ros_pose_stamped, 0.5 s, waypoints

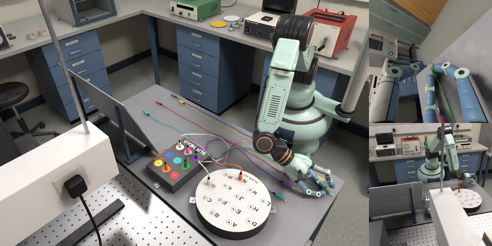R 345 312 25, -27 82 -50, 15 -48 -87, 23, tips 0 -23 147, 15 9 146, -15 9 147. Base. Camera 1043 399 766, -53 -57 -63, -70 71 -4
pose: {position: {x: 0.3450, y: 0.3119, z: 0.0248}, orientation: {x: -0.856, y: -0.131, z: 0.079, w: 0.494}}
gripper: {position: 0.0226}
thumb: {thumb_x: 0.0000, thumb_y: -0.0231, thumb_z: 0.1469}
index: {index_x: 0.0149, index_y: 0.0087, index_z: 0.1464}
middle: {middle_x: -0.0151, middle_y: 0.0088, middle_z: 0.1468}
base: {forward: 0.0000, left: 0.0000, turn_left: 0.000}

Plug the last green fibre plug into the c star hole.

pose: {position: {x: 0.3492, y: 0.3113, z: 0.0156}, orientation: {x: -0.856, y: -0.131, z: 0.079, w: 0.494}}
gripper: {position: 0.0223}
thumb: {thumb_x: 0.0000, thumb_y: -0.0229, thumb_z: 0.1461}
middle: {middle_x: -0.0144, middle_y: 0.0094, middle_z: 0.1467}
base: {forward: 0.0001, left: 0.0000, turn_left: 0.000}
